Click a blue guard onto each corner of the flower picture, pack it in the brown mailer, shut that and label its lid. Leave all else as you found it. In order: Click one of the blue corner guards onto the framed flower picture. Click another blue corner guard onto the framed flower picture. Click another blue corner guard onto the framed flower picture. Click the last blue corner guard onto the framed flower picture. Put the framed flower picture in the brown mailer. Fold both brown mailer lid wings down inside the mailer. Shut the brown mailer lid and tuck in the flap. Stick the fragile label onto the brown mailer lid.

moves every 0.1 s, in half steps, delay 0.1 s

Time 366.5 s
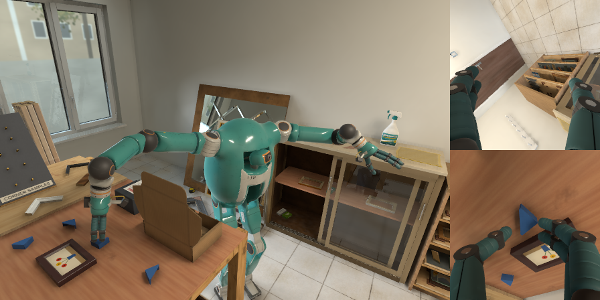C523 R400646419484599495532501405038t500472645i512527647m488527647e421594496 L683626512571561466481563575126t500575645i512426647m488426647e663620597

hold
R503500498
hold
R499508498500502500500t500501500i500498500m500498500
R496522501500506500500t500505499i500496499m500496499
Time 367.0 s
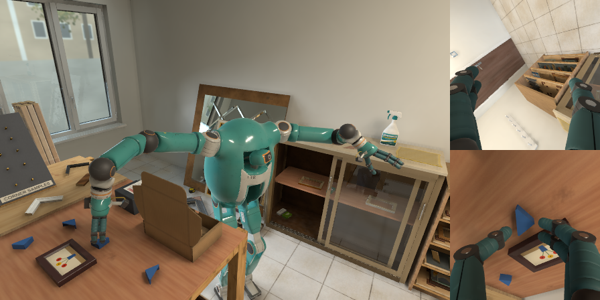C523 R400646418484599495533500405038t500472645i512527647m488527647e421594496 L683626512571561466481563575126t500575645i512426647m488426647e663620597

R494532502500506500500t500501500i500498500m500498500
R498530501t500505499i500495499m500495499
R498520501t500501500i500499500m500499500
Rt500505499i500496499m500496499
R500502500t500499501i500501501m500501501
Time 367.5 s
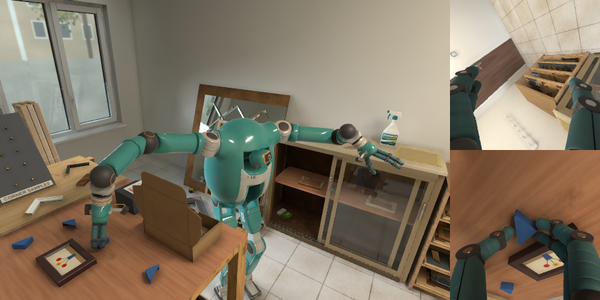C523 R399653419483598495529500404029t500476645i512523646m488523646e421595496 L683626512571561466481563575126t500575645i512426647m488426647e663620597

hold
Rt500503501i500496501m500496501
Ri500495500m500495500
Rt500505500i500494500m500494500
Rt500505500i500494500m500494500
Rt500501500i500494500m500497500
